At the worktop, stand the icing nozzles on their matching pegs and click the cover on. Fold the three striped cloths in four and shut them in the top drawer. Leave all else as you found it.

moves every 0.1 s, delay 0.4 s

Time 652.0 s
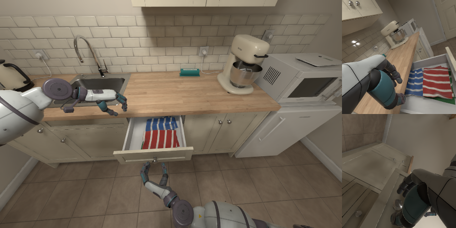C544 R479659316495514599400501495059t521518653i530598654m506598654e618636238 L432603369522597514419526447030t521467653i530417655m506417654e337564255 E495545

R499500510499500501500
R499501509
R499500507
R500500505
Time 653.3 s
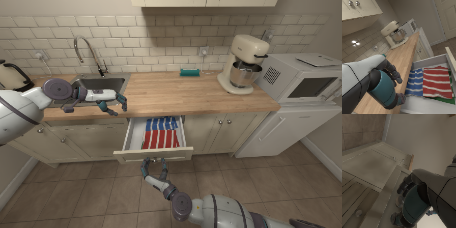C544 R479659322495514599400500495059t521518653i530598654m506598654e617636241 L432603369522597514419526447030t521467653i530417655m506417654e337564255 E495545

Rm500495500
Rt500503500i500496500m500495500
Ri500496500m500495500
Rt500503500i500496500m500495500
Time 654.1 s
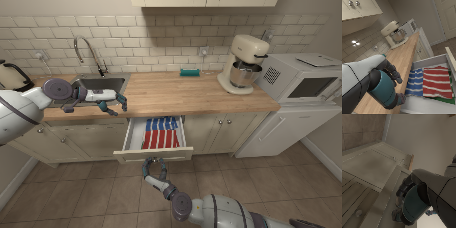C544 R479659322495514599400500495037t522528653i530586654m506585654e617636241 L432603369522597514419526447030t521467653i530417655m506417654e337564255 E495545

Rt499503500i500501500m500501500
Rt499504500m500501500
hold
Rt500504500
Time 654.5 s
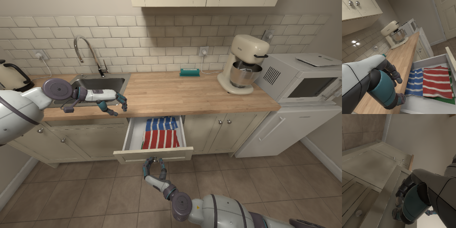C544 R478659322495514599400500495030t522531653i530582655m506580655e617636241 L432603369522597514419526447030t521467653i530417655m506417654e337564255 E495545

Rt500504500
hold
Rt501508498i500493499m500496499
Rt502518494i499486496m501492497
Rt503527490i499481494m501489496
Rt502523492i499485495m501492497
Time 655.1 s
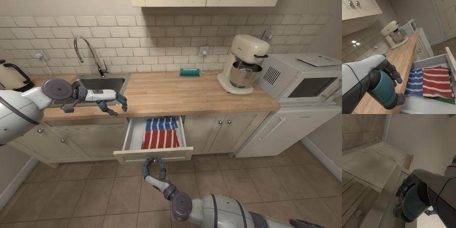C544 R479659322495514599400500495026t521536653i530584655m506581655e617636241 L432603369522597514419526447030t521467653i530417655m506417654e337564255 E495545

Rt502525492i500484495m500492497
Rt503526491i500484495
Rm500492497
Ri499484495m500491497
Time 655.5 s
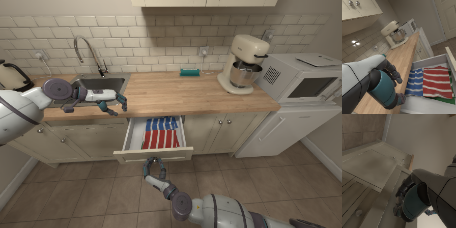C544 R479659323495514599400500495020t521539652i530580654m506578653e617636242 L432603369522597514419526447030t521467653i530417655m506417654e337564255 E495545

R499499500
R499499503500501500500
R499499507
R498499512e497499510
R498499516t502526491m501493499
R498498517
R498498518
R498498519
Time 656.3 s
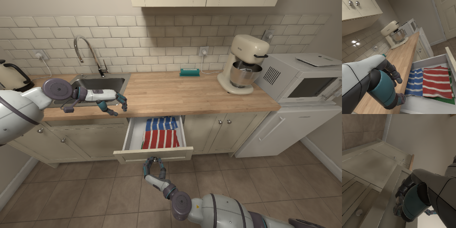C544 R479659324495514599400500495018t522539652i530579654m505577652e616636243 L432603369522597514419526447030t521467653i530417655m506417654e337564255 E495545

R498498523
R498499527
R497499530e494498520
R497498530e494497522
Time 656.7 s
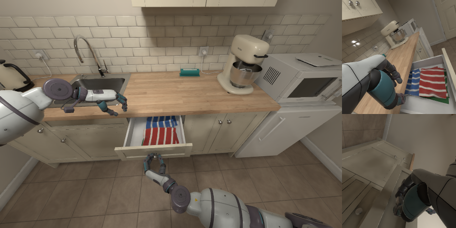C544 R478660331495514599400500495018t522539652i530579654m506576653e615636247 L432603369522597514419526447030t521467653i530417655m506417654e337564255 E495545

R498498530e494497521
R498498530e493498519
R497498530e493497519
R497498530e493497519
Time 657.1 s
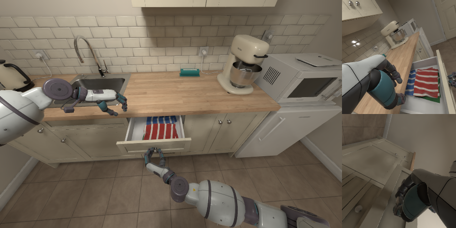C544 R478660341495514599400500495018t522539652i531578654m506576653e613635254 L431603369522597514419526447030t521467653i530417655m506417654e337564255 E495545

R498498530m500495499e493497519
R497498530e493497518
R497498530e492496518
R498498530e492496518
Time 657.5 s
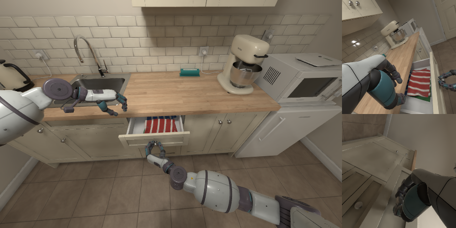C544 R477659353495514599400500495018t522538652i531578654m506576653e611634261 L432603369522597514419526447030t521467653i530417655m506417654e337564255 E495545

R498498530e492496518
R497498530e492496518
R497498530e491496518
R497498530e491496518
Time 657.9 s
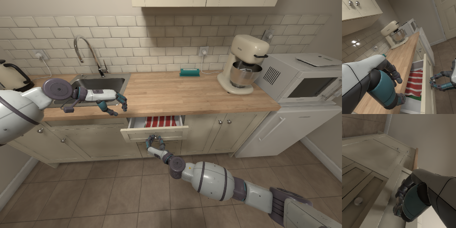C544 R477659363495514599400500495018t522539652i530578654m505576652e609633266 L431603369522597514419526447030t521467653i530417655m506417654e337564255 E495545

R498498528e491496517
R498498526e492495515
R498498522e492496513
R498498519e493497511
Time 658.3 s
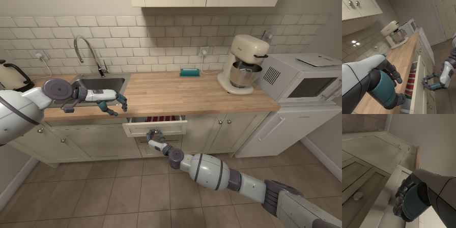C544 R476659376495514599400500495018t522539652i530578654m505576652e605632274 L431603369522597514419526447030t521467653i530417655m506417654e337564255 E495545

R498498516e494497510
R498498515t501527490e494497510
R498498515e495497509
R498498515e495497509
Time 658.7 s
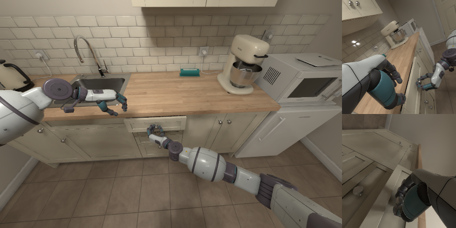C544 R476660385495514599400500495018t522539652i530578654m505576652e602631278 L431603369522597514419526447030t521467653i530417655m506417654e337564255 E495545

R498498512e496497508
R499498509m501496500e496498506
R499498506e497498505
Re498498504
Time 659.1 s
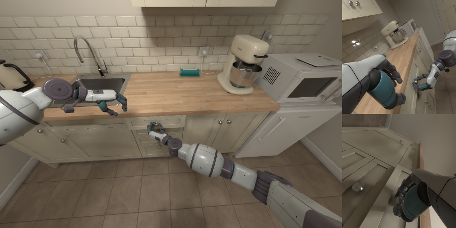C544 R476659391495514599400500495018t522539652i530578654m505576652e600630281 L431603369522597514419526447030t521467653i530417655m506417654e337564255 E495545

hold
hold
R498498502
R498498504
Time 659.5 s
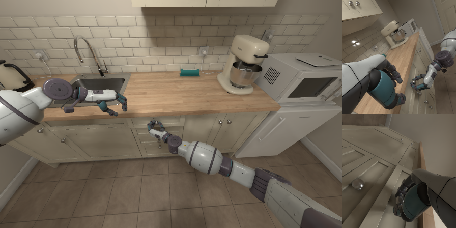C544 R476660394495514599400500495018t522539652i531579654m506577653e599630282 L431603369522597514419526447030t521467653i530417655m506417654e337564255 E495545

R498498506
R498498506
R498497506
R497497505
R497497504
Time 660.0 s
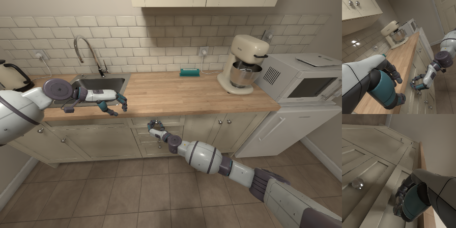C544 R476660395495514599400500495018t522539652i531579654m506577653e598630283 L431603369522597514419526447030t521467653i530417655m506417654e337564255 E495545

R497497502
R498497502
R498497503
hold
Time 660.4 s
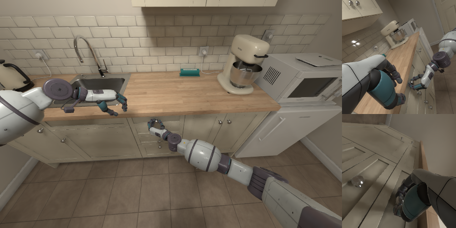C544 R475659398495514599400500495018t522539652i531579654m506577653e597630284 L432604369522597514419526447030t521467653i530417655m506417654e337564255 E495545

hold
Rt500514496i499493498m500498500
Rt499500500i500499500m500499500
Rt500499500i500501500m500501500
hold
Rt499500500i500501500m500503501
Rt499500500i500501500m500503501
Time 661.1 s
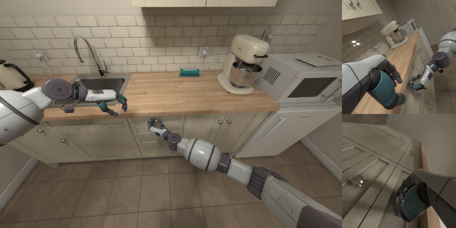C544 R475659399495514599400500495019t522538652i531579654m506576652e597630285 L431603369522597514419526447030t521467653i530417655m506417654e337564255 E495545

Rt499496500i500505500m500508501
Rt498490500i499511500m500515502
R499499503t497484500i499515500m500521502
Rt497480500i499514501m500524502
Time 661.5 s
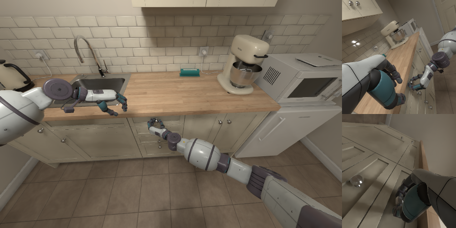C544 R475659399496514599400500496022t523536653i531580654m506576652e597629285 L431603369522597514419526447030t521467653i530417655m506417654e337564255 E495545

Rt498478500i500512501m500527502
Rt499484499i500506500m500524501
Rt501498500i500502500m500519502
Rt501506501m499512502
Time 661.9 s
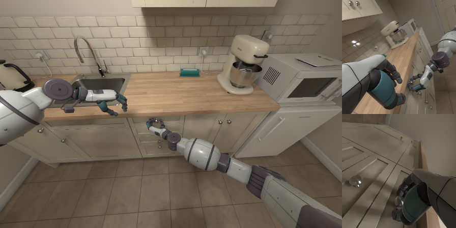C544 R475659399495514599400500495050t521522653i530595654m506591652e597629285 L431603369522597514419526447030t521467653i530417655m506417654e337564255 E495545

Rt501507501m499507503
Rm499504503
Rt500502500m499502503
Rt500501500m499501503
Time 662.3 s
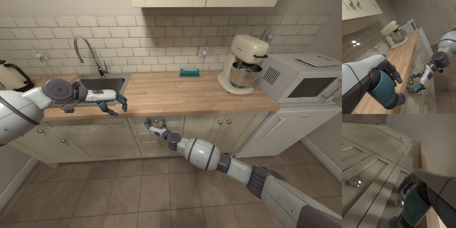C544 R475659399495514599400500495075t521510652i530601655m506609652e597629285 L431603369522597514419526447030t521467653i530417655m506417654e337564255 E495545

Rm499500502
Rm500499502
Rm500498501
Rm500497501
Rm499496501
Rm499496501
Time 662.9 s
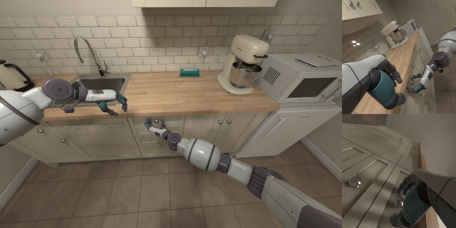C544 R474659398494514599400500494068t521515653i530601655m506607655e597629285 L432603369522597514419526447030t521467653i530417655m506417654e337564255 E495545

Rm499495501
Rm500494501
Rm500493500
Rm500493500
Rm500492500
R503501504m500492500 Lt500503500i500497500m500497500
R504501501m500492499 L500500500t500507500i500493500m500493500
R504501497 L500500499t500510500i500490500m500490500
R503501490500502500500 L499500498t500511500i500489500m500489500
R502501484500502500500m500502500 L498499497t500511500i500489500m500489500
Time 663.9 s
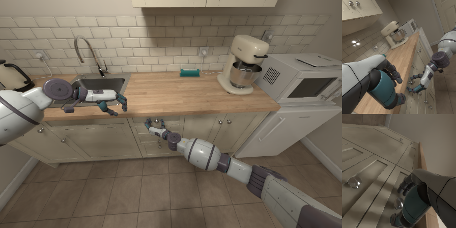C544 R474659398493514599400500493066t521515653i530601655m506603655e597629285 L432603369522597514419526447030t521467653i530417655m506417654e337564255 E495545

R503500482m500504500e508502492 L497497495
R503499482m500504500e509501493 L497497495
R504500481500501500500e509502490 L498498495
R506499479e510502488 L497497495
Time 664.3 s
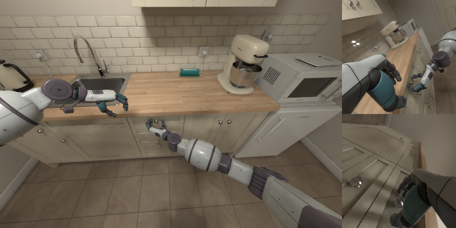C544 R475659395496514599400500495062t521515653i530601655m506596654e599630282 L431604368522597514419526447052t521478653i530405655m506405655e336564254 E495545

R509497478e514500487 L495496494
R513496477 L494496492
R516494475 L493496491
R519491474 L492495490
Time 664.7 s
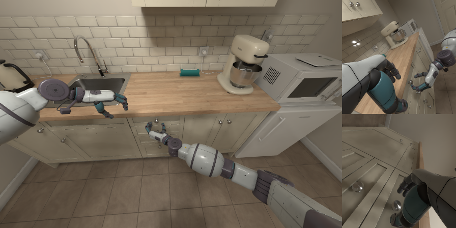C544 R476659388497514599400500497064t521516653i530601655m506600654e602630280 L430603366522597514419526447063t521483653i530400655m506400655e335563252 E495545

R522490473 L491494489
R523489474 L490494489
R523489475e527489483 L490494489
R521491479e523489486 L491495491
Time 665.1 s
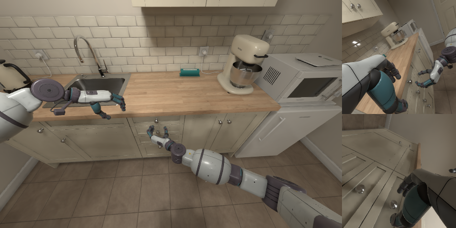C544 R482656377497514599400500497064t521516653i530601655m506600654e612629272 L427601363522597514419526447063t521484653i530400655m506400655e333560247 E495545

R516493483 L493496493
R510496489 L496499496
L498499498
hold
